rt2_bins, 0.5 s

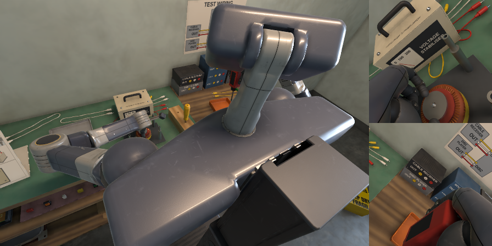R 396 -374 321, 0 0 -100, 100 0 0, 36, tips 14 14 124, 23 64 127, 5 65 127, -13 54 121, -28 56 109. L 492 84 49, 0 0 -100, -100 5 0, 22, tips 16 -21 107, 17 -71 108, 6 -45 63, -10 -43 56, -22 -42 51. Base. Camera -118 230 789, 57 -38 -73, -48 -87 8

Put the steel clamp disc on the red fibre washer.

0 128 128 128 128 128 128 200 129 128 127 128 128 128 128 128 128 128 128 128 128 128 128 128 128 125 128 128 128 236 128 128 128 128 128 128 128 128 128 128 128 128 128 128 128 128 128 128
